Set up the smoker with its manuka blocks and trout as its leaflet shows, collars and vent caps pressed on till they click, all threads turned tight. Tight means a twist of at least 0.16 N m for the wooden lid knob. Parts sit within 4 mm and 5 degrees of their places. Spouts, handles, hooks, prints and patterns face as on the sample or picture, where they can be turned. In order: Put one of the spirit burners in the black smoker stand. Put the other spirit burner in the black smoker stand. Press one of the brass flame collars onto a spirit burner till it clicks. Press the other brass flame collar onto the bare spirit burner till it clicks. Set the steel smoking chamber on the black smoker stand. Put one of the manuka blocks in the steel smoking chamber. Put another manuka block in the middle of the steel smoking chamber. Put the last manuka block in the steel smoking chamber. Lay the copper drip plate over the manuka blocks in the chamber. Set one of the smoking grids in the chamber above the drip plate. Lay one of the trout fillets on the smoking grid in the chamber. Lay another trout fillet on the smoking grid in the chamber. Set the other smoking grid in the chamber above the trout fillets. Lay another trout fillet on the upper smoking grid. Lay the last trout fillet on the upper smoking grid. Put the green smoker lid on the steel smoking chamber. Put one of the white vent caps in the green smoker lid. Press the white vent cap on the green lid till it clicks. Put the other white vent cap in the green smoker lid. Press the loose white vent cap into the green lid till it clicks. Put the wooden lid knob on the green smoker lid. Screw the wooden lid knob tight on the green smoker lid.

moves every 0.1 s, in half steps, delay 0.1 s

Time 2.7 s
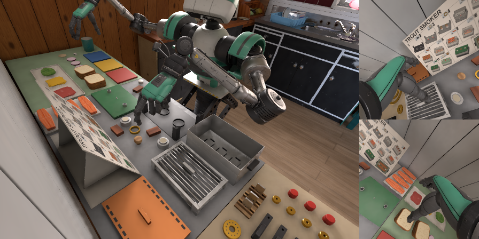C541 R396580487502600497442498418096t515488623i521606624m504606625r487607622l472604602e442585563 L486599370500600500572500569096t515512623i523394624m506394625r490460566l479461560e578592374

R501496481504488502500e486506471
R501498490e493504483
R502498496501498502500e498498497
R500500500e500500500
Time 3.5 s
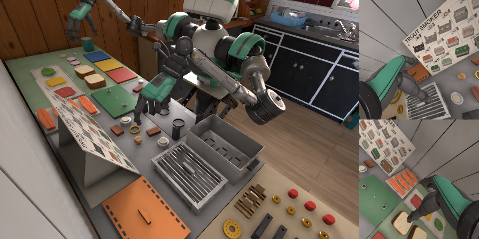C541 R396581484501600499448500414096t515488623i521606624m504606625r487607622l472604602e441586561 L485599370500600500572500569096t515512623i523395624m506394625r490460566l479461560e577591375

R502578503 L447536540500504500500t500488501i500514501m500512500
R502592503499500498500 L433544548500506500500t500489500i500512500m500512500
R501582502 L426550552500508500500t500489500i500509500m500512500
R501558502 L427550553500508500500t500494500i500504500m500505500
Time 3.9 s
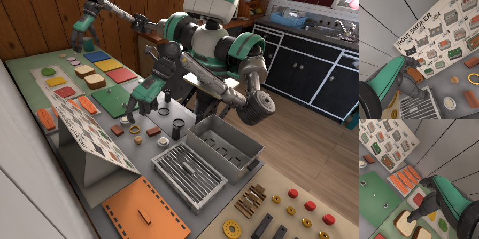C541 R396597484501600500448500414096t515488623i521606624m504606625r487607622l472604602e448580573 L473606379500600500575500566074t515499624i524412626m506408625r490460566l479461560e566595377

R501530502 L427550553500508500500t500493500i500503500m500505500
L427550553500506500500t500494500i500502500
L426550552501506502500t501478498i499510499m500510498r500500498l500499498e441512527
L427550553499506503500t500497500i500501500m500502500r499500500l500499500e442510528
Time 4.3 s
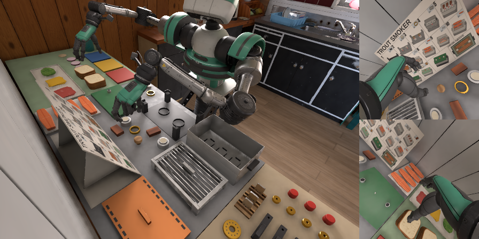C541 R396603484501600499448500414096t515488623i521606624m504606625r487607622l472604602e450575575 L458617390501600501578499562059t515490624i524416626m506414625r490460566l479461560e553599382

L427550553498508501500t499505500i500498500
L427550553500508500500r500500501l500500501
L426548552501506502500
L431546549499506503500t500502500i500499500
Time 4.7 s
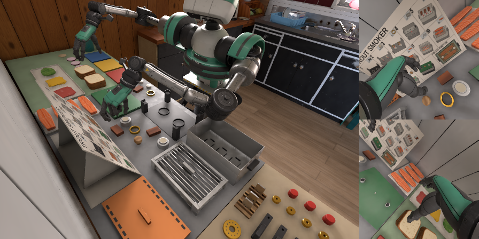C541 R396603484501600499448500414096t515488623i521606624m504606625r487607622l472604602e450575575 L442628401501600500581499558059t515490624i524416625m506416625r490460566l479461560e540601391

L445538541
L461526529500504500500
L480512514
hold
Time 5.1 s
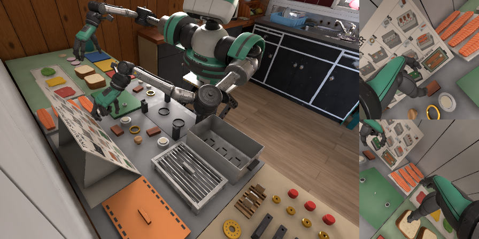C541 R396603484501600499448500414096t515488623i521606624m504606625r487607622l472604602e450575575 L432635409501600500583499555060t515491624i524416625m506416625r490460566l479461560e533602397

hold
hold
B499500501
B493503505
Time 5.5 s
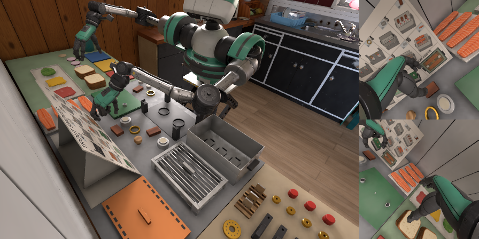C541 R396603484501600499448500414096t515488623i521606624m504606625r487607622l472604602e450575575 L432635409501600500583499555060t515491624i524416625m506416625r490460566l479461560e533602397

B482508513
B468513523
L510492501499500503500 B456517531
L511492503 B447520538
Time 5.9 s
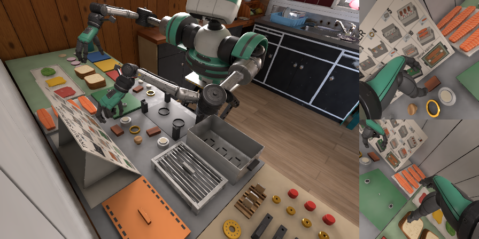C541 R405604480502600500452500412096t515488623i521606624m504606625r487607622l472604602e457576574 L444636407501600501581499559060t515491624i524416625m506416625r490460566l479461560e551602401

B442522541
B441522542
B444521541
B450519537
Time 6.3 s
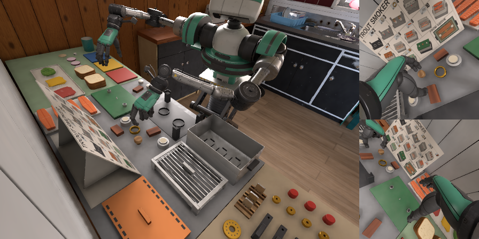C541 R432602474501600499463500407096t515488623i521606624m504606625r487607622l472604602e472576572 L480635406500600500573500568060t515491624i524416625m506416625r490460566l479461560e586602412

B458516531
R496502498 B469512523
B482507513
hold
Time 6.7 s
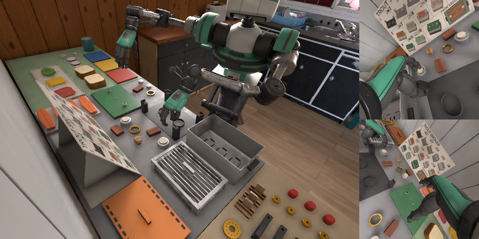C541 R451602472501600499471500404096t515488623i521606624m504606625r487607622l472604602e481576572 L504634407500600500567500574060t515491624i524416625m506416625r490460566l479461560e606603421

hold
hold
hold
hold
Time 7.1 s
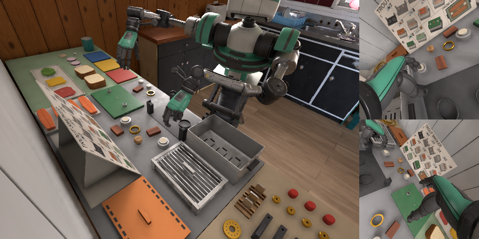C541 R450603471501600500471500404096t515488623i521606624m504606625r487607622l472604602e480576572 L503636406500600500567499574060t515491624i524416625m506416625r490460566l479461560e605603421

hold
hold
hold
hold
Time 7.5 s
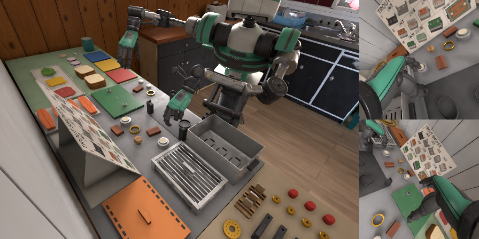C541 R451603471501600499471500404096t515488623i521606624m504606625r487607622l472604602e481576572 L504635407500600500567500574060t515491624i524416625m506416625r490460566l479461560e605602421

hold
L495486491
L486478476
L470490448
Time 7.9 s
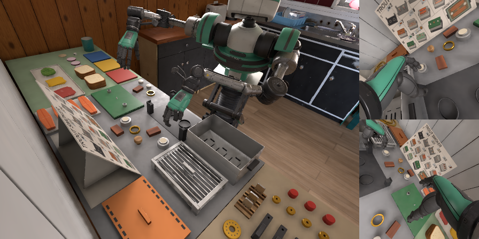C541 R451603471501600500471500404096t515488623i521606624m504606625r487607622l472604602e481576572 L503634406500600500567500574060t515491624i524416625m506416625r490460566l479461560e604601421

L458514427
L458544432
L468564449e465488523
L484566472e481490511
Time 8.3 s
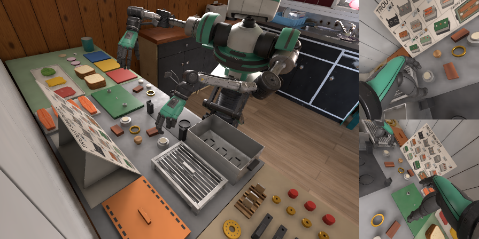C541 R451603471501600500471500404096t515488623i521606624m504606625r487607622l472604602e481576572 L495639393501600501567499574060t515491624i524416625m506416625r490460566l479461560e595598426

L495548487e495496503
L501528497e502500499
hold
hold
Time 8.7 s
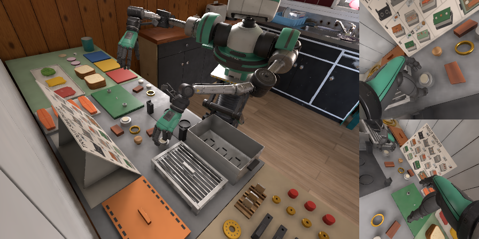C541 R451603471501600500471500404096t515488623i521606624m504606625r487607622l472604602e481576572 L494648390500600500567500574060t515491624i524416625m506416625r490460566l479461560e594597426

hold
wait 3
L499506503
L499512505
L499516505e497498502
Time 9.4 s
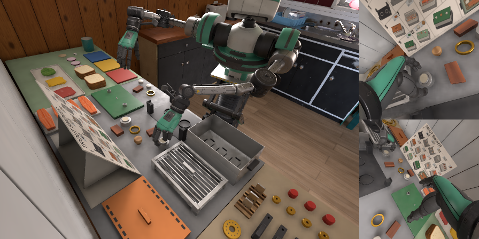C541 R451603471501600500471500404096t515488623i521606624m504606625r487607622l472604602e481576572 L494648391500600500567500574060t515491624i524416625m506416625r490460566l479461560e594598427

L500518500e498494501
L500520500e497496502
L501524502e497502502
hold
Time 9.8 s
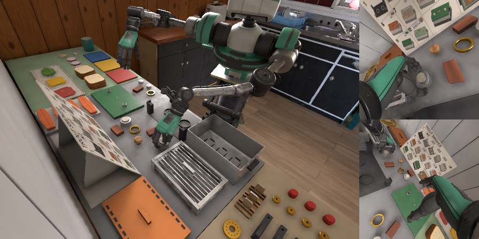C541 R451603471501600500471500404096t515488623i521606624m504606625r487607622l472604602e481576572 L494653391500600500567500574060t515491624i524416625m506416625r490460566l479461560e594597427

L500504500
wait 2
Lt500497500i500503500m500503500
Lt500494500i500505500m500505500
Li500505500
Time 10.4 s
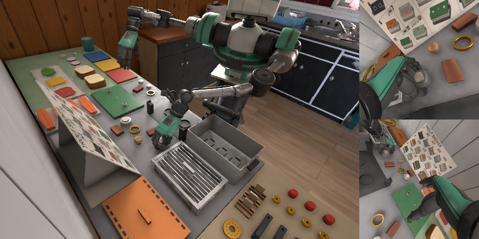C541 R451603471501600500471500404096t515488623i521606624m504606625r487607622l472604602e481576572 L493654391500600500567500574055t515488624i524418625m506418625r490460566l479461560e594597427

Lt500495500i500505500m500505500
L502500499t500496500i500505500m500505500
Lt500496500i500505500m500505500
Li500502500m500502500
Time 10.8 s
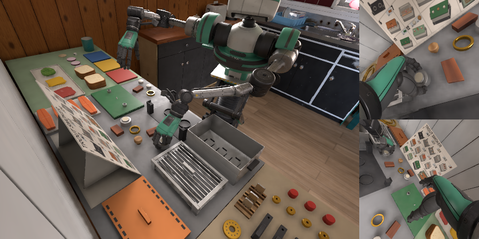C541 R451603471501600500471500404096t515488623i521606624m504606625r487607622l472604602e481576572 L494654391500600500567500574047t515485624i524423626m506423626r490460566l479461560e594597427

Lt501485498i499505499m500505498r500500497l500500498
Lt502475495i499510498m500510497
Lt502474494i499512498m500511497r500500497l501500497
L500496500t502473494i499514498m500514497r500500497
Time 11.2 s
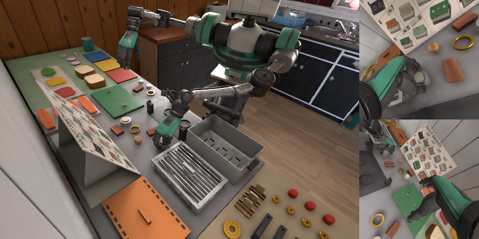C541 R451603471501600500471500404096t515488623i521606624m504606625r487607622l472604602e481576572 L494654391500600500567500574045t515483624i524423625m506423625r490460563l479461558e594597427

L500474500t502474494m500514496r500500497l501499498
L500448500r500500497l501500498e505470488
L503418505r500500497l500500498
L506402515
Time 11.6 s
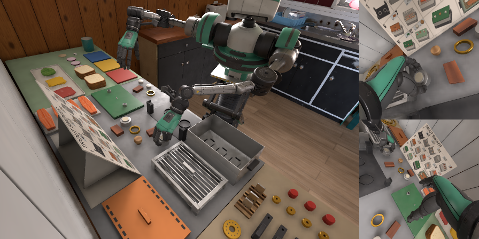C541 R451603471501600500471500404096t515488623i521606624m504606625r487607622l472604602e481576572 L494645391500600500567500574044t515483624i524424626m506424625r490460560l479460555e595592425

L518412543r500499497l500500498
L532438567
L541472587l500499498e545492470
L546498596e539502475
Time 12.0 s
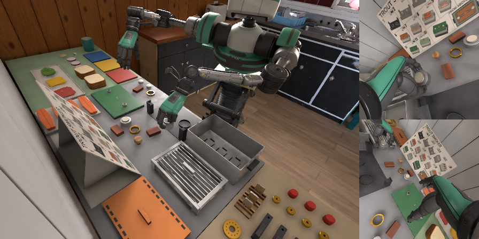C541 R451603471501600500471500404096t515488623i521606624m504606625r487607622l472604602e481576572 L499631403500600499567501574044t515483624i524424626m506424625r490459557l479460553e603588419

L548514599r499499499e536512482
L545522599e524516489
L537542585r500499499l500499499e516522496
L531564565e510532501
